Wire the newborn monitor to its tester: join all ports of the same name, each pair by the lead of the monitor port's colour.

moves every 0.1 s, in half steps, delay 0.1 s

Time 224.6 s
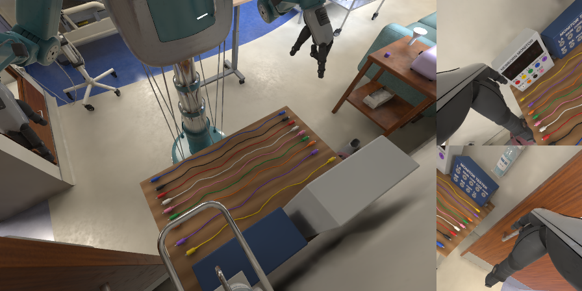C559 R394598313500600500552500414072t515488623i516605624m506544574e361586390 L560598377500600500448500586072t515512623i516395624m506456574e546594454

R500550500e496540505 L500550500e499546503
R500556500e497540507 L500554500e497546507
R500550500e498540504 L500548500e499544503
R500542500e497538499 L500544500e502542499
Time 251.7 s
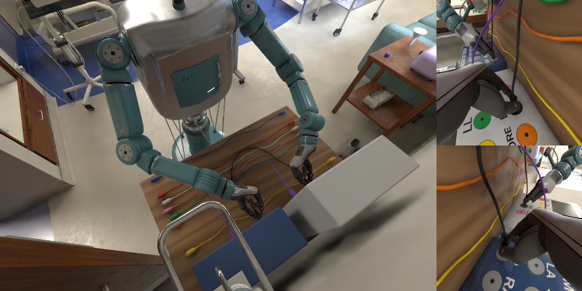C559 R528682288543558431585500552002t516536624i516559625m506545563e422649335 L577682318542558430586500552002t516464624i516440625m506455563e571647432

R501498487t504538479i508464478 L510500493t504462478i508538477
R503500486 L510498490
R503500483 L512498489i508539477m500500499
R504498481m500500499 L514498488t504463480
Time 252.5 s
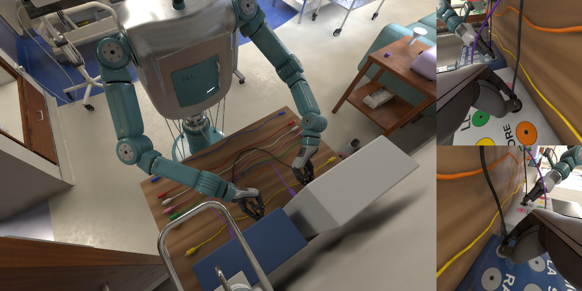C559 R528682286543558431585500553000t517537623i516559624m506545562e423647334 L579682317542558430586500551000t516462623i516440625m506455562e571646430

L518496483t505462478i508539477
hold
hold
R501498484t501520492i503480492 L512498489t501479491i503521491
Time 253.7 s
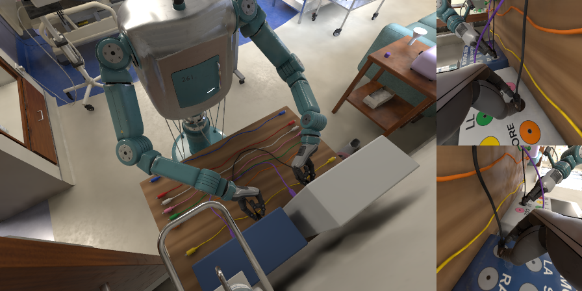C559 R528679287543558430585500552007t517533623i516563625m506545562e423648334 L578679317543557430585500552007t516467624i516435625m506455562e571646432

R486422519500502500500i500500501m500499505e485498496 L487422521t499503500i499501500m500501507
R479412519500506500500t498497501m500499508 L490410524500494500500m500502507
R471410515500514500500i500501500m500500505 L493410529500488500500m500502505
R460430508500524500500m500500503 L498430533500476500500t500501501m500500505e505500518
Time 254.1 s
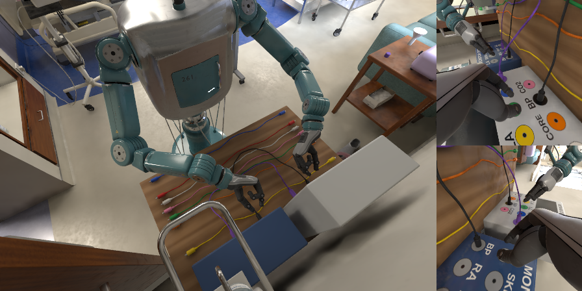C559 R524662291541558429587500549009t516530624i516564626m506544568e419647333 L576662322545557431584500554009t515470624i515435626m507457569e576643437

R450456501500532500500m500500502 L502454535500468500500m500499504
R444474497500538500500m500500502 L507474534501464502500m500499504
R445482494500538500500m500500502 L508482533500462500500
R448488495500538500500m500500502 L510488532500462500500
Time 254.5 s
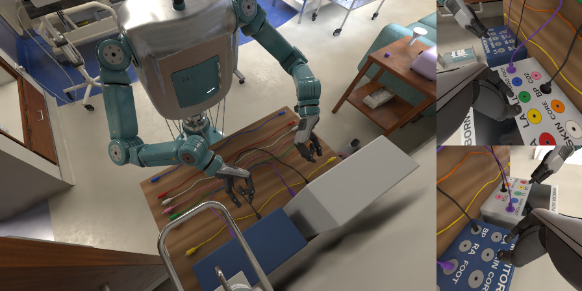C559 R512653291523558421596500527010t515529624i516564625m506544571e415650335 L577653330559558443569500572010t515471625i515436626m507457573e576644440

R447492493500538500500m500500502 L509492530500462500500
R447496493500538500500m500500502 L510494529500462500500
R448498492501538502500m500500502 L510496529500462500500
R448498492499538503500 L510498529500462500500
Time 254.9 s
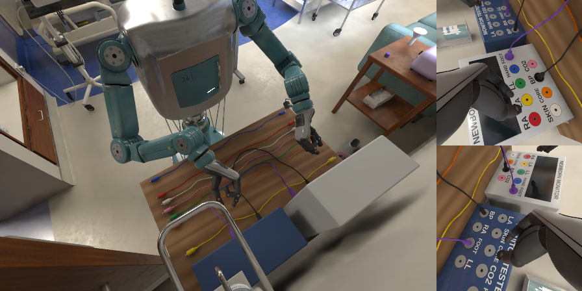C559 R500652289501558418600499500010t515529624i516564625m506543573e414654339 L580651337572558462547500588010t515471625i515436625m507457574e571649440

R448498492498538501500 L512500528500462500500
R449500489500538500500 L510500529500462500500
R449502489500536500500 L510502529500462500500
R449504489500536500500 L512504528502462499500
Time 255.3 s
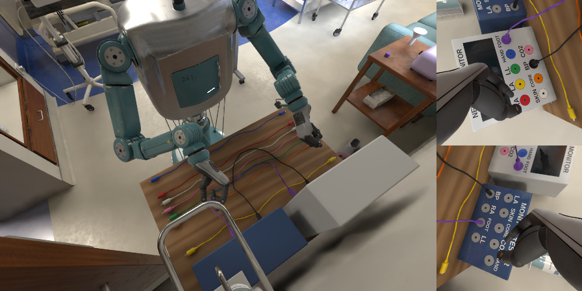C559 R488651287478558422596500473010t515529624i516564625m506543574e414656342 L583651345580558483521501598010t515471625i515436625m507457574e566654438

R450506491501538502500 L512506528502462499500
R450508491501538502500 L512506528500462500500
R452510490498538501500 L511510526500462500500
R450514488498538501500 L513514525502462499500
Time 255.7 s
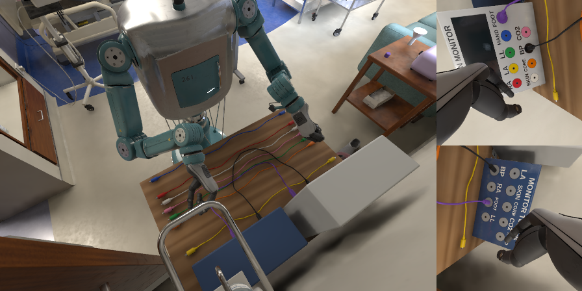C559 R476653286458558431585500448010t515529624i516564625m506543574e416658344 L585653352581558505493500600010t515471625i515436625m507457574e562656434

R452518490500538500500 L513518525502464499500
R454526490500538500500 L513526525500464500500
R459536489501536502500 L512538521500464500500
R472562490501532502500 L509564513502466499500
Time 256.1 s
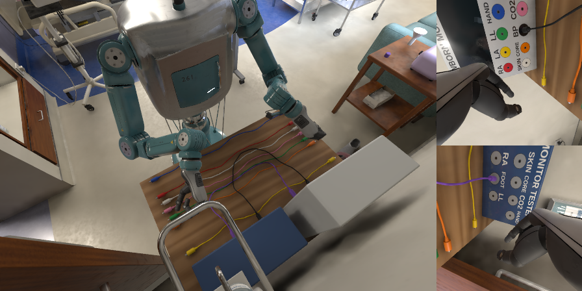C559 R466657284440558445568500426010t515529624i516564625m506543574e417659346 L588657358577558527467500594010t515471625i515436625m507457574e557658431

R484586494500526500500 L505586507502472499500
R494588499498518501500 L502588503500482500500
R498578501498512501500 L501576502500488500500
R501560502500508500500 L500560500500494500500
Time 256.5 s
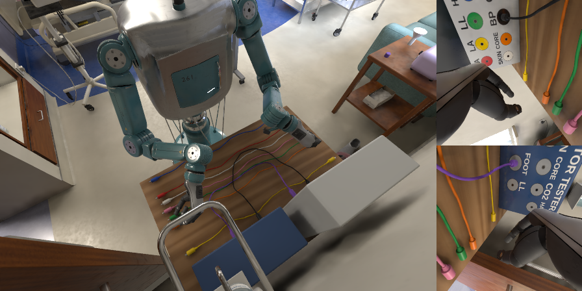C559 R462674283431557456554500416010t515529624i516564625m506543574e418663351 L589674360571557541450500587010t515471625i515436625m507457574e551662430

R502544499 L499544498
R502522499 L500524500
hold
hold
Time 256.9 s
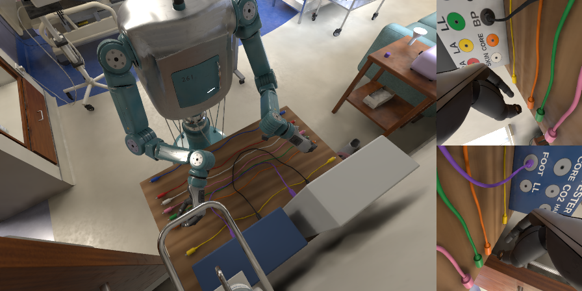C559 R462682283430557458551500414010t515529624i516564625m506543574e419664354 L589682360570557543448500586010t515471625i515436625m507457574e549663431

hold
R487512495 L509512506
R475526488500498500500 L519526514
R473538485 L522536519
R477540487499498498500 L520540515498502501500
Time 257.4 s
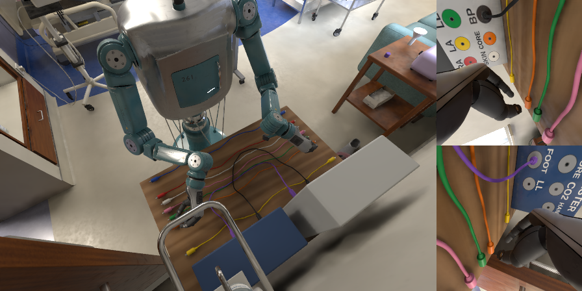C559 R460684282430557458552501415010t515529624i516564625m506543574e416664354 L591684361570557542448500586010t515471625i515436625m507457574e549664433

R483534492 L513534508
R492522496500498500500 L505522504
R499512498 L501510502
hold
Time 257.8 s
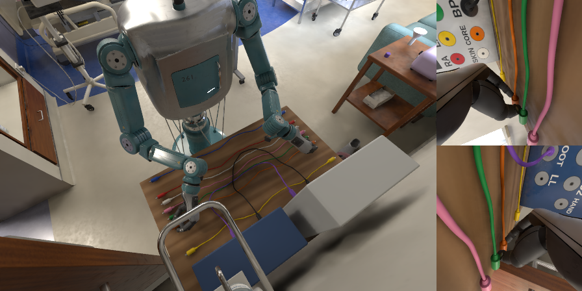C559 R456691280431557456553500415010t515529624i516564625m506543574e413665355 L593691363570558541449500586010t515471625i515436625m507457574e549665436

Rt501499501
Rt502499501 Lt501501500
hold
Ri499500500
